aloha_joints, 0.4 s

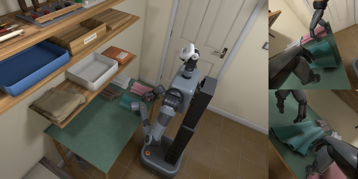R joints -13 48 -54 121 -19 -50 61, 348 -132 41, 2 -1 -100, 97 24 2, 60, tips 16 8 123, 27 85 125, 6 85 124, -16 85 121. L joints 0 41 -47 120 35 -51 -13, 382 60 60, 1 -2 -100, -44 90 -2, 49, tips 17 -14 123, 27 -80 125, 6 -80 124, -16 -80 121. Torso joints 749. Base. Camera -8 998 1365, 29 -64 -71, -88 -47 7
[0.002, 0.712, -0.823, 2.096, 0.604, -0.883, -0.227, 0.51, 0.017, -0.014, 0.123, 0.027, -0.080, 0.125, 0.006, -0.080, 0.124, -0.016, -0.080, 0.121, -0.227, 0.838, -0.949, 2.112, -0.340, -0.874, 1.064, 0.63, 0.016, 0.008, 0.123, 0.027, 0.085, 0.125, 0.006, 0.085, 0.124, -0.016, 0.085, 0.121, 0.749, 0.000, 0.000, 0.000]

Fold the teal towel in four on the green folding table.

[0.150, 0.730, -0.921, 1.980, 0.855, -0.839, -0.499, 0.51, 0.017, -0.014, 0.123, 0.026, -0.079, 0.125, 0.006, -0.080, 0.124, -0.015, -0.080, 0.121, -0.263, 0.870, -0.904, 2.190, -0.317, -0.935, 1.083, 0.63, 0.017, 0.009, 0.123, 0.027, 0.085, 0.125, 0.006, 0.086, 0.124, -0.016, 0.085, 0.121, 0.749, 0.000, 0.000, 0.000]
